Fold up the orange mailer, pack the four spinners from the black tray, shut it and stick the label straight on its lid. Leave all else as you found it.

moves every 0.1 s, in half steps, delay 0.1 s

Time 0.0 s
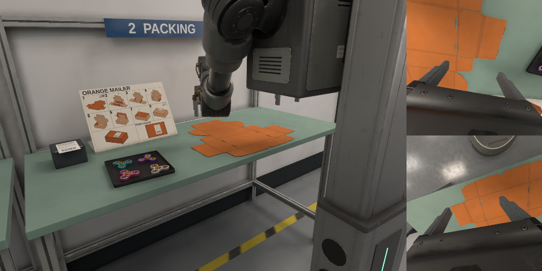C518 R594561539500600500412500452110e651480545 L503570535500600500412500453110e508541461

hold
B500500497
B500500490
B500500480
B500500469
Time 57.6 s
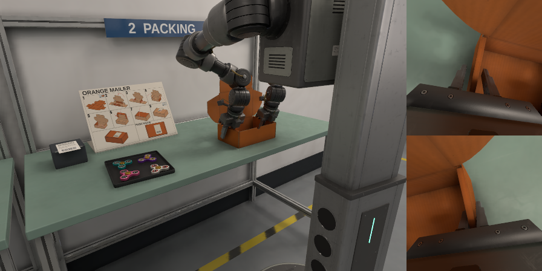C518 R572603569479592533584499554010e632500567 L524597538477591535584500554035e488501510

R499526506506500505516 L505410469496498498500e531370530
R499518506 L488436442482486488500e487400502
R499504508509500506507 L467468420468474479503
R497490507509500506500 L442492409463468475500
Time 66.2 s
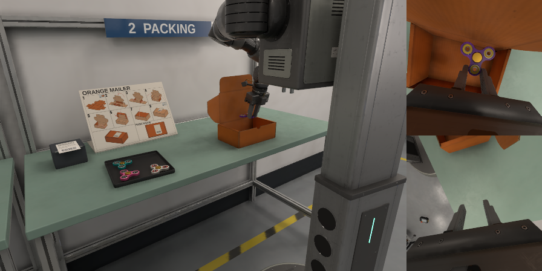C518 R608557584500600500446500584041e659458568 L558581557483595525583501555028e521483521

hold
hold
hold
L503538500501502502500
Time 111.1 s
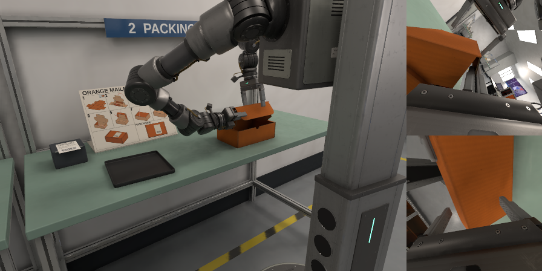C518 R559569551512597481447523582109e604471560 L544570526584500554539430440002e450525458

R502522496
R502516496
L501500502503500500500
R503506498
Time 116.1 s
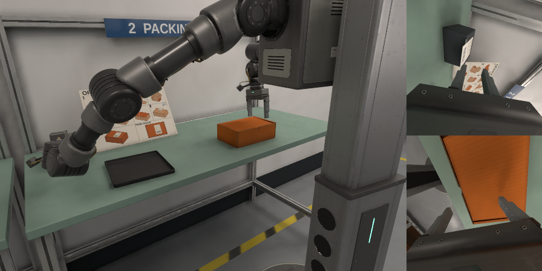C518 R562577545505599488455513588106e610477563 L373576468463516591490401514035e447523401

R481480528499566508500 L500500500
R479488532500570510500
R479490532501570509500
R479490530500568507500
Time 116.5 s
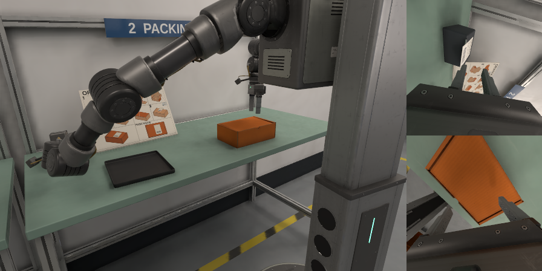C518 R558573551494599488498512599106e617478566 L373576468462517591490401514035e447523401

R481490528500568507500
R480492531501568509500e523510505
R482492533501568509503e516508506
R482492533500570510500e518510504
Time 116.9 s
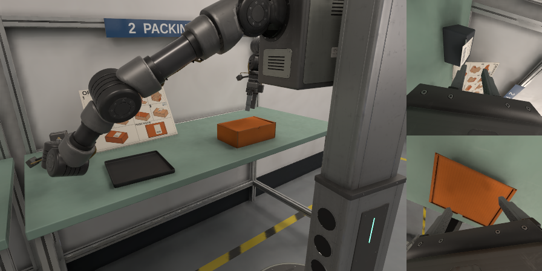C518 R554571557484598494544513589106e621480567 L373576468462516591490401514035e447523401

R482492533500570510500
R483492532501568509500
R486492525500554507500
R492496513500528503500
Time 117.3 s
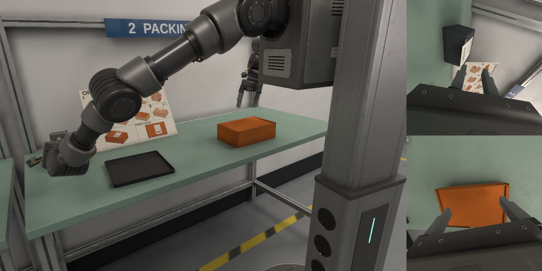C518 R550569564477597504579517559109e624483568 L373576468462516591490401514035e447523401

hold
hold
hold
hold
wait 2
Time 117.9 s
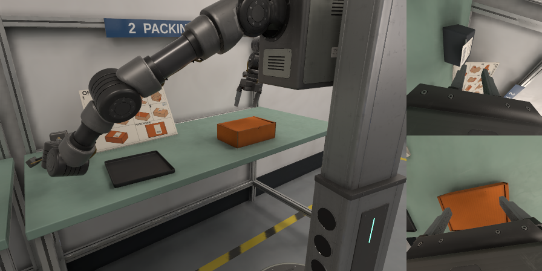C518 R550569565476597505583517553109e624483568 L373576468462516591490401514035e447523401

hold
L498522511498498501500
L493544522498496501497e522560551
L490552531e531578571
L487546534500496500500e533570577
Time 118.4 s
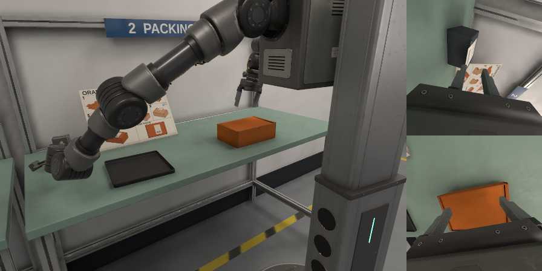C518 R550569564476597505583517553109e624483568 L372582471461517591491401514035e449529405

L484532533500496500496e523546570
L486518535500498500492e511524561
L484506533e500508549
L485502530e498500538
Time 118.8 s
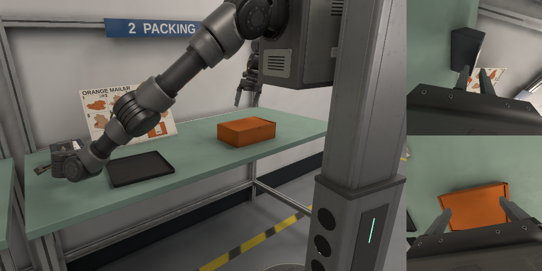C518 R550569565477597505583517553109e624483568 L369587478460516590490401514024e454539420

L490500520e497498524
Le499498508
hold
hold
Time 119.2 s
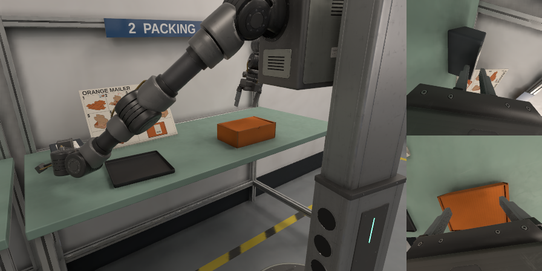C518 R550569565477597505583517553109e624483568 L368588481460517590490401514024e453539425

hold
L500500500500500500476
hold
hold
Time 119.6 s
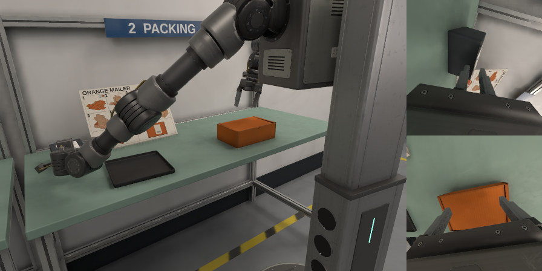C518 R550569565477597505583517553109e624483568 L368588481460517590490401514015e453539425

hold
hold
hold
L502498499
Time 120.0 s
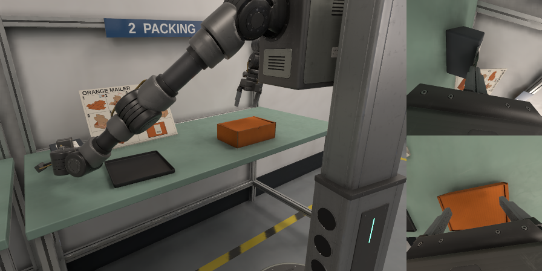C518 R550569565476597505583517553109e624483568 L368587481460516590491401513000e453539425

L500486497e485478452
L513472501e471448418
L533464506
L555464512
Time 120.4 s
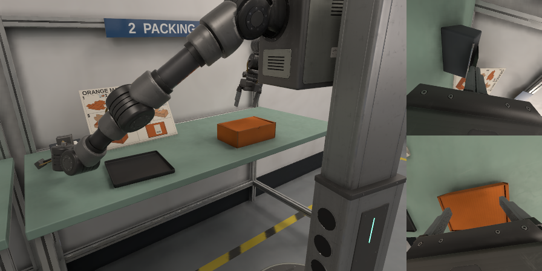C518 R550569565477597505583517553109e624483568 L369583482460517590491401514000e450535417

L570460519
L579458525
L584460528
L590466529
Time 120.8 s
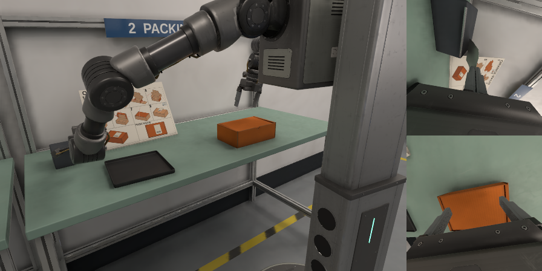C518 R550569565477597505583517553109e624483568 L383576486459517590490401514000e443516402

L594476531
L599486532
L604494536
L608498538500502500500
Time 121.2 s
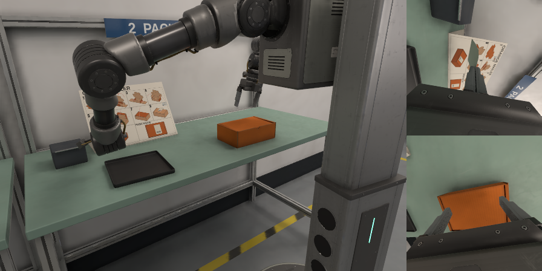C518 R550569564477597505583517553109e624483568 L402571492459517590490402514000e441508398

L614500539e503518508
L613498537
L613500537
L611500539
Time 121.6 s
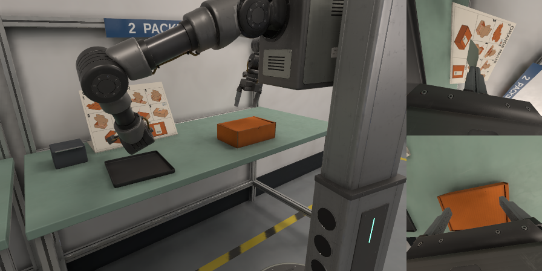C518 R550569565477597505583517553109e624483568 L425571499460517590490402515000e442511399

L611500539
L613500537500502500500
L613500537
L613498537502502499500e538576529
